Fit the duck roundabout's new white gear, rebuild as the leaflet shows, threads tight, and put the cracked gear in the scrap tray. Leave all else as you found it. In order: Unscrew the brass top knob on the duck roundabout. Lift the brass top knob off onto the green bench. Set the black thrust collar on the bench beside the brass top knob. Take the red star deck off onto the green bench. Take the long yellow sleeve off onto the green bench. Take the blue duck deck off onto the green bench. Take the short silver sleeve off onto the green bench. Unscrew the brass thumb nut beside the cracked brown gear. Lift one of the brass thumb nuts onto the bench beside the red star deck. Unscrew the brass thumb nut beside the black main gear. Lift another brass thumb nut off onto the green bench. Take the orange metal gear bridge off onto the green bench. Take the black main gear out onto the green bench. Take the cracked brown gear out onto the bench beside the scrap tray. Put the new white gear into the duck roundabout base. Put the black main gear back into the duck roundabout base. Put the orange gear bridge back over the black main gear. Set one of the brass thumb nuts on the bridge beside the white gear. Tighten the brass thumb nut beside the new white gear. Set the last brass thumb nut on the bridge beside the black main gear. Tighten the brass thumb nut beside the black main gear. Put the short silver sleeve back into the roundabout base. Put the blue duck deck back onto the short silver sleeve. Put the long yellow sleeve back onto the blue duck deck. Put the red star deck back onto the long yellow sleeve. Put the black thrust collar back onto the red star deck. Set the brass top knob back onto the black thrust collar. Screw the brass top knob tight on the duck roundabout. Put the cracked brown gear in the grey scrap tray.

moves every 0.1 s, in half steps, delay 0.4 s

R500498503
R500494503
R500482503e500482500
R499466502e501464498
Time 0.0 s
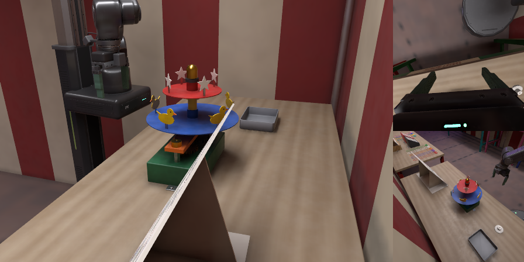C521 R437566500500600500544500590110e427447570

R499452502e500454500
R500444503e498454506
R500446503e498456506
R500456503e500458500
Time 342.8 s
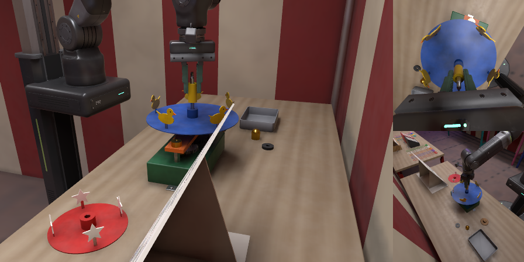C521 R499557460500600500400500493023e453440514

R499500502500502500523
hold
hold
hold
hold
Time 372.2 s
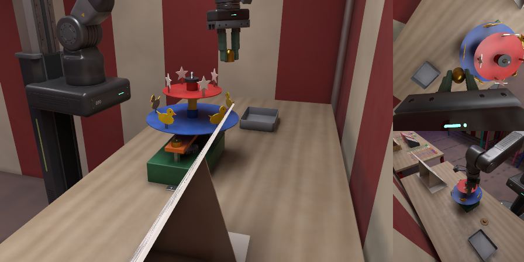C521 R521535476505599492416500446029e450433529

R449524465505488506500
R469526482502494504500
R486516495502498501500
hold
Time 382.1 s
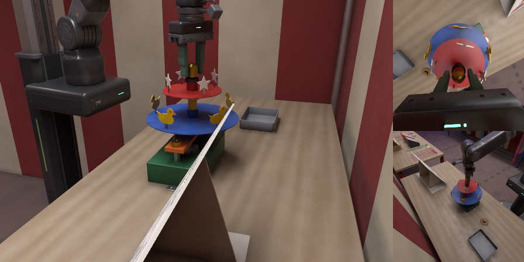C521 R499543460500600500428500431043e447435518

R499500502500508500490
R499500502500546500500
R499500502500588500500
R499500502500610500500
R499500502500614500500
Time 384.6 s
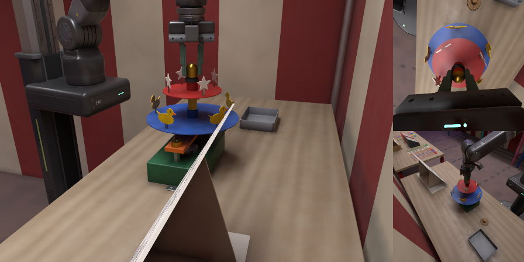C521 R499544460500600500598500482029e447435518

R499500502500614500500
R499500502500614500500
R499500502500614500500
R499500502500606500500
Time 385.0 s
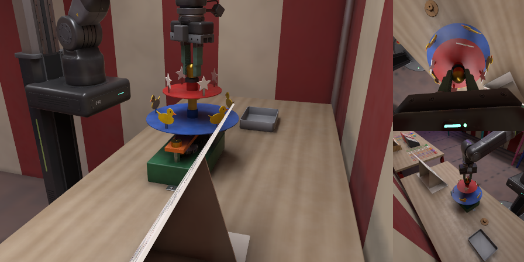C521 R499544460500600500552500415029e447435518

R499500502500568500500
hold
hold
hold
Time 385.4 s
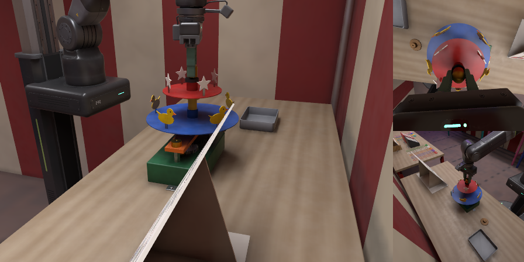C521 R499544460500600500473500404029e447435518

R499500502500500500514
hold
hold
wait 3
R498496503498476499500
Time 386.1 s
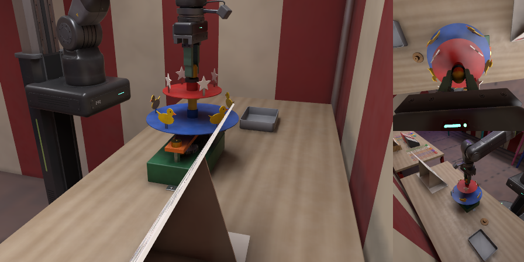C521 R499544460500600500463500407029e447435518

R499496502498430499500
R499498502500398500500
R499500502500388500500
R499500502500386500500
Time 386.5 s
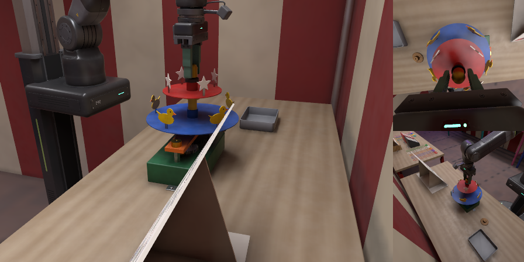C521 R499544460500600500464500407043e447435518

R499498502500386500500
R499498502500386500500
R499498502500386500500
R497498500500388500500
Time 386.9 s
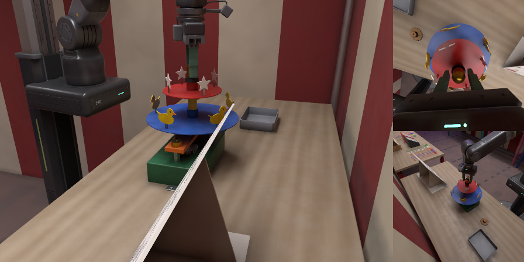C521 R499544460500600500536500407043e447435518

R497498500500388500500
R499498502500386500500
R499498502500386500500
R499500502500386500500
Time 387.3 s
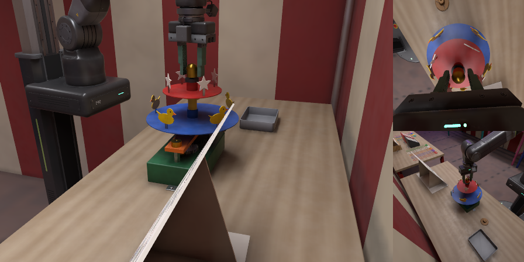C521 R499544460500600500593500464043e447435518

R499500502500386500500
R499498502500386500500
R498498503500386500500
R498498503498386499500
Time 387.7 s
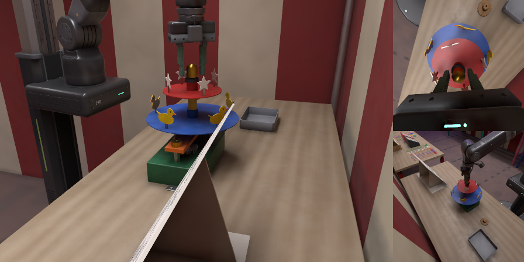C521 R499544460500600500589500545043e447435518

R499498502498386499500
R499498502499388502500
R499500502499388502500
R499500502500386500500
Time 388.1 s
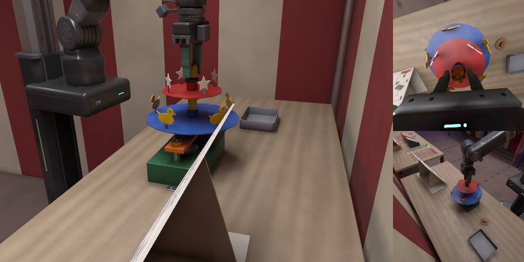C521 R499544460500600501526499596043e447435518

R499498502500386500500
R499498502500386500500
R499498502500386500500
R499498502500386500500
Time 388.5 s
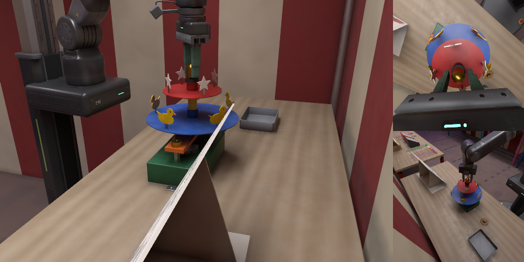C521 R499544460500600500447500584043e447435518

R499498502500386500500
R499498502500386500500
R499498502500388500500
R499500502500412500500
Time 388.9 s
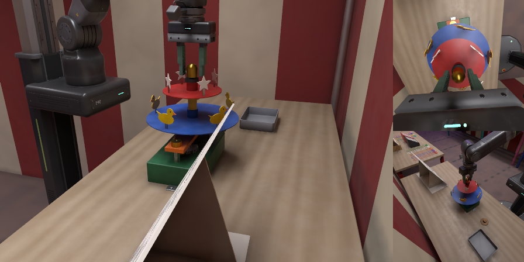C521 R499544460500600500401500517043e447435518

R499500502501456498500
hold
R497498500
hold
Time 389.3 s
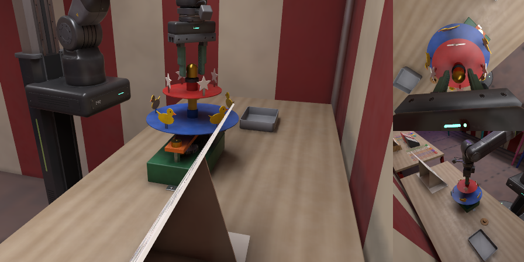C521 R499544460499600500420500440043e447435518

hold
R499498502498500499460
R499498502498500499460
R498498503500500500460
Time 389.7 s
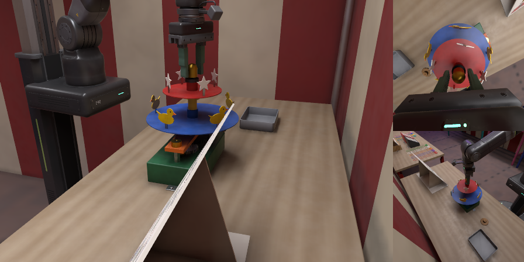C521 R499544460500600501427500431043e447435518

hold
hold
R499498502500500500490
R499498502500508500490
R499498502500546500490
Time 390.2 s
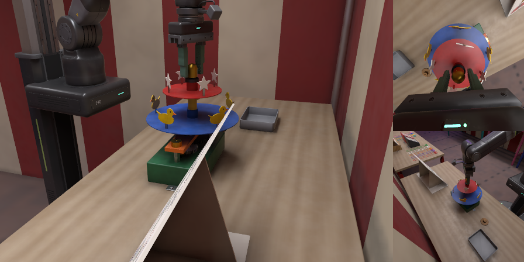C521 R499544460500600500427500431032e447435518

R499498502500588500500
R499498502500608500500
R499498502500612500500
R499498502500614500500
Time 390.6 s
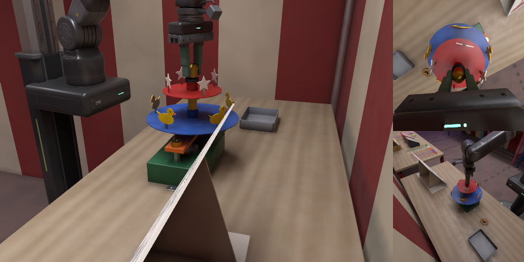C521 R499544460500600500423500436029e447435518

R499498502500614500500
R499498502500614500500
R497498500500614500500
R497498500500614500500
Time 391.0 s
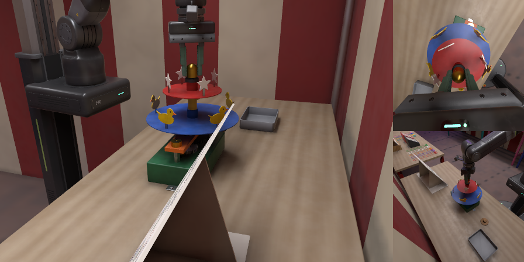C521 R499544460500600500400500509029e447435518

R497498500500614500500
R496498502500614500500
R496498502500614500500
R498498503500614500500
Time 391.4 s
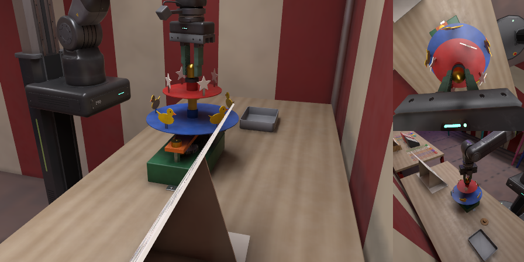C521 R499544460500600500440500580029e447435518

R498498503500614500500
R498498503500614500500
R498498503500614500500
R498498503500614500500
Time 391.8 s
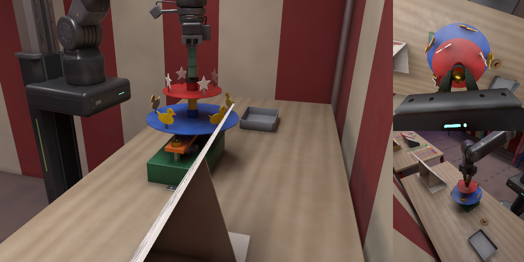C521 R499544460500600500519500598029e447435518

R498498503500614500500
R498498503500614500500
R498498503500614500500
R498498503498614499500
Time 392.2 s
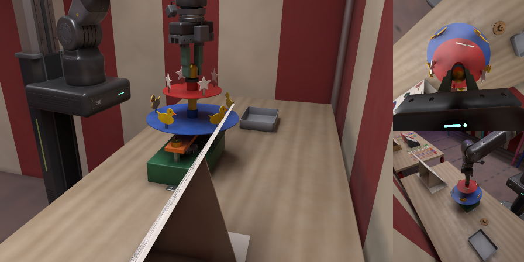C521 R499544460500600500586500552029e447435518

R498498503498614499500
R499498504500612500500
R499498504500614500500
R500498503498614499500
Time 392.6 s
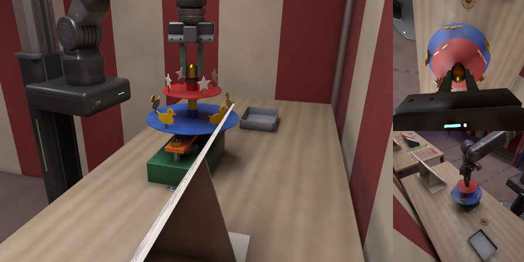C521 R499544460500600500596500471029e447435518

R500498503498614499500
R500498503498614499500
R500498503498606499500
R499498502498566499500
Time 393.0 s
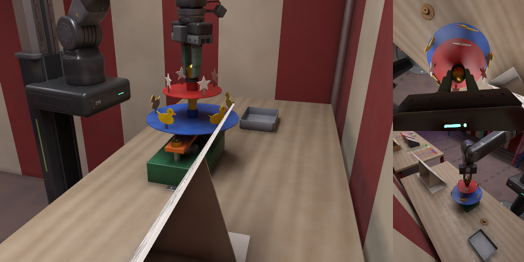C521 R499544460500600500543500410029e447435518

R499498502498526499500
hold
hold
R499498502500498500514
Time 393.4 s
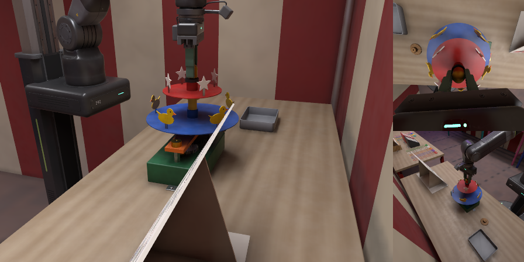C521 R499544460500600500467500406029e447435518

hold
hold
hold
hold
hold
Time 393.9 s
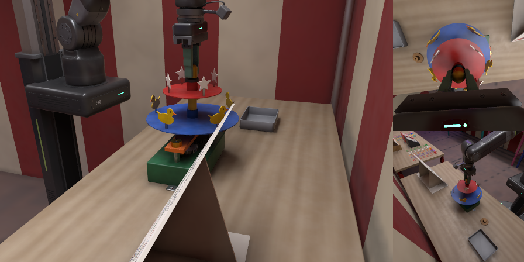C521 R499544460500600500463500407029e447435518

R499498502500494500500
R499498502500454500500
R499500502500412500500
R499500502498390499500
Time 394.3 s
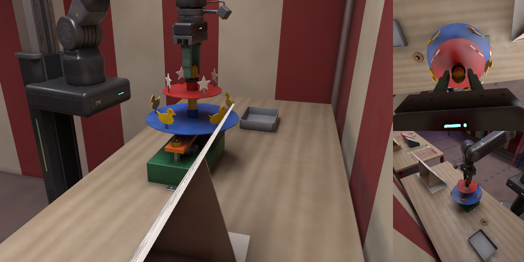C521 R499544460500600500463500407043e447435518

R499498502498386499500
R499498502500386500500
R499498502500386500500
R499498502500386500500
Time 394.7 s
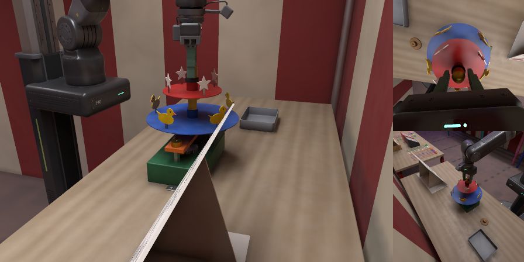C521 R499544460500600500515500401043e447435518

R499498502500388500500
R499500502500388500500
R499500502500386500500
R498498503500386500500
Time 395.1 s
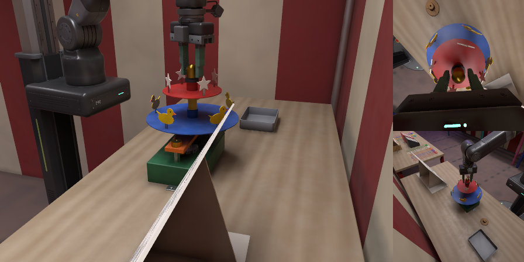C521 R499544460500600500584500446043e447435518

R499498502500386500500
R499498502500386500500
R499498502499386502500
R499498502500386500500
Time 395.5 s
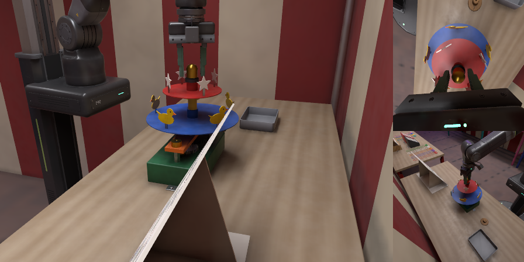C521 R499544460500600500597500525043e447435518

R499498502500386500500
R497498500500388500500
R498498503498388499500
R499500502498386499500
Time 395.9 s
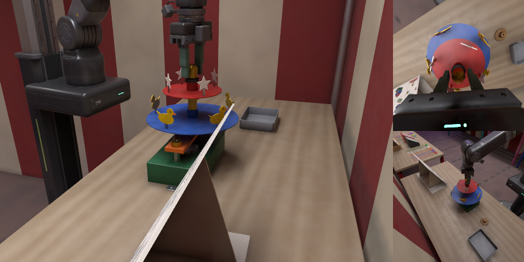C521 R499544460500600500546500589043e447435518

R499500502500386500500
R499498502500386500500
R499498502500386500500
R499498502500386500500
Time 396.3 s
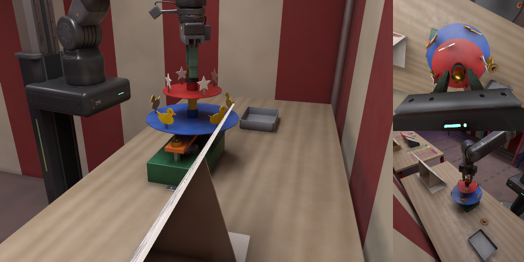C521 R499544460500600500465500594043e447435518

R499498502500386500500
R499498502500388500500
R497498500498388499500
R499500502498386499500
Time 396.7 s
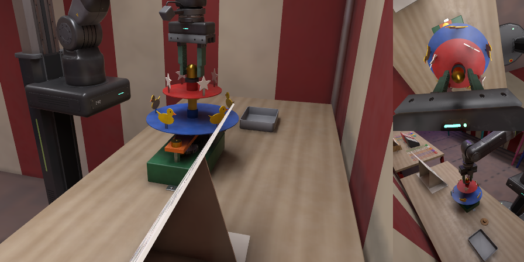C521 R499544460500600500407500537043e447435518

R499498502500394500500
R499498502500432500500
R499498502500474500500
hold
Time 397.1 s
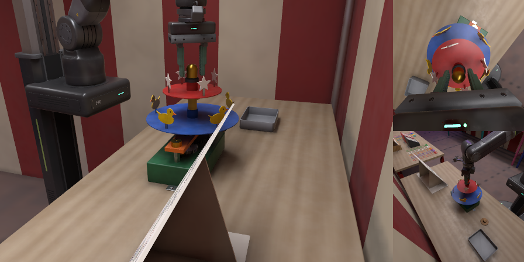C521 R499544460500600500410500456043e447435518

hold
R499500502500502500460
R497500500500500500460
R497498500500500500460
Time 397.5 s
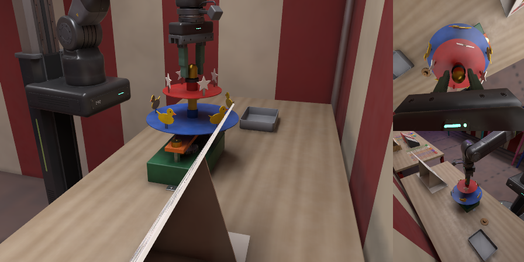C521 R499544460500600500428500431043e447435518

hold
R499498502500500500466
hold
R499498502498508499500
R499498502498546499500
R499498502500588500500
